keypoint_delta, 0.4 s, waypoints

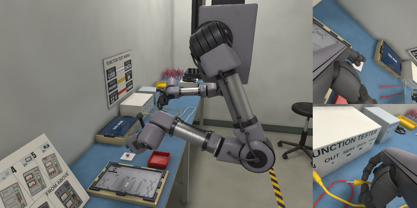R 3 580 1438, -27 95 -12, -15 8 99, 0, tips 15 36 108, 21 54 109, 5 45 64, -12 43 56, -28 40 52. L -77 455 848, 23 23 95, 82 -57 -6, 96, tips 15 12 123, 26 -105 124, 5 -106 125, -16 -106 122, -40 -102 103. Base. Camera 1440, -1 35 94, 100 3 0

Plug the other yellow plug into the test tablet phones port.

R503500480490499521501499521t502505498i500496498m500500501r500499501l500499500 L500500500t500500500
